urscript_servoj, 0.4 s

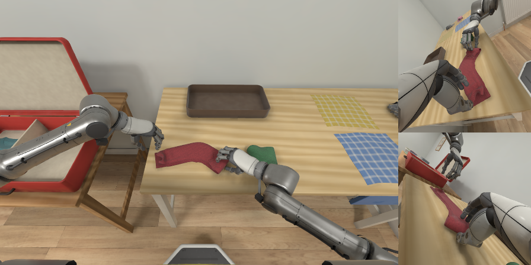R joints 1 43 -44 125 18 -22 13, 476 -101 850, 35 41 -84, 55 64 54, 35, tips 14 25 134, 25 76 135, 6 77 135, -12 78 131. L joints 29 59 -38 128 75 -64 -15, 507 192 928, 0 0 -100, -27 96 0, 36, tips 14 -24 135, 25 -77 136, 6 -77 135, -12 -77 131. Torso joints 774. Base. Head 0 50. Camera 131 1 1468, 64 0 -77, 0 -100 0
servoj([0.0119, 0.7589, -0.7735, 2.1768, 0.3148, -0.3841, 0.2254]) # right
rq_move(168) # right
set_thumb([0.014, 0.025, 0.134]) # right
set_index([0.025, 0.076, 0.135]) # right
set_middle([0.006, 0.077, 0.135]) # right
set_ring([-0.012, 0.078, 0.131]) # right
servoj([0.5137, 1.0355, -0.6675, 2.2299, 1.3023, -1.1094, -0.2582]) # left
rq_move(166) # left
set_thumb([0.014, -0.024, 0.135]) # left
set_index([0.025, -0.077, 0.136]) # left
set_middle([0.006, -0.077, 0.135]) # left
set_ring([-0.012, -0.077, 0.131]) # left
set_torso([0.774])
set_base([0.000, 0.000, 0.0000])
set_head([0.0015, 0.8740])

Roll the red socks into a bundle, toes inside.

servoj([0.0107, 0.7569, -0.7746, 2.1734, 0.3139, -0.3811, 0.2229]) # right
rq_move(188) # right
set_thumb([0.015, 0.029, 0.134]) # right
set_index([0.025, 0.072, 0.135]) # right
set_middle([0.006, 0.072, 0.135]) # right
set_ring([-0.012, 0.073, 0.131]) # right
set_thumb([0.014, -0.024, 0.134]) # left
set_ring([-0.012, -0.078, 0.131]) # left
set_base([0.000, 0.000, 0.0001])
